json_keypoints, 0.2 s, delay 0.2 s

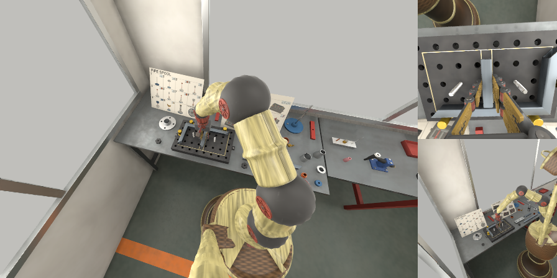R 513 263 67, 0 -1 -100, 18 98 -1, 24. Base. Camera 44 200 891, 49 3 -87, 7 -100 0
{"arm": {"points": [512.5, 264.8, 187.2, 508.5, 241.4, 67.5, 516.7, 285.0, 66.9]}, "base": [0.0, 0.0, 0.000]}

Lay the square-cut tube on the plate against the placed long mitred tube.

{"arm": {"points": [515.1, 264.5, 184.8, 512.2, 246.9, 65.0, 518.2, 279.0, 64.6]}, "base": [0.0, -0.1, 0.000]}
